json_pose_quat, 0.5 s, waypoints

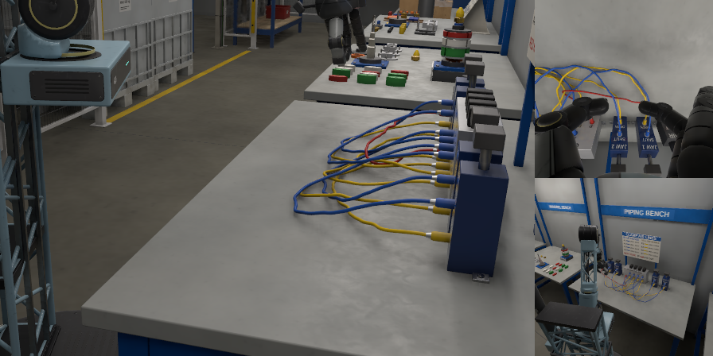R 680 145 1034, 17 -5 -98, 33 94 1, 45, tips 0 -36 158, 30 122 160, 0 33 160, -30 125 157. Base. Camera 368 -1426 1293, 9 94 -33, 100 -8 4
{"arm": {"position": [0.680, 0.145, 1.034], "rotation": [0.088, 0.170, 0.982, -0.009], "gripper": 0.045, "thumb": [0.000, -0.036, 0.158], "index": [0.030, 0.122, 0.160], "middle": [0.000, 0.033, 0.160], "ring": [-0.030, 0.125, 0.157]}, "base": [0.000, 0.000, 0.000]}

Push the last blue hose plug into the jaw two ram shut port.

{"arm": {"position": [0.579, 0.168, 1.033], "rotation": [0.087, 0.170, 0.982, -0.009], "index": [0.030, 0.126, 0.156]}}
